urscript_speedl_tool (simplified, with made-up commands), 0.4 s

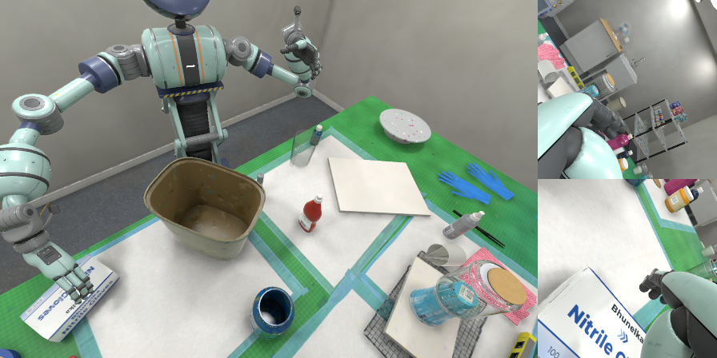R -485 763 200, -23 94 -25, 89 10 -44, 96, tips 15 -37 106, 21 130 107, 4 130 108, -13 131 104. L 137 345 761, -43 -3 -90, -89 -18 43, 96, tips 15 12 123, 21 -106 124, 4 -106 125, -13 -107 122. Camera 1661, 9 78 62, 99 -11 0

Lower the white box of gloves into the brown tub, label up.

right: speedl(in_tool([0.008, 0.011, 0.036, 0.00, 0.01, 0.00]), a=5)
right: rq_move(0)
right: set_thumb([-0.001, 0.012, 0.008])
right: set_index([0.000, -0.010, 0.005])
right: set_middle([0.000, -0.006, 0.003])
right: set_ring([0.000, -0.005, 0.005])
left: speedl(in_tool([0.000, 0.000, 0.000, 0.00, 0.00, 0.00]), a=5)
left: rq_move(0)
left: set_thumb([0.000, 0.000, 0.000])
left: set_index([0.000, 0.000, 0.000])
left: set_middle([0.000, 0.000, 0.000])
left: set_ring([0.000, 0.000, 0.000])
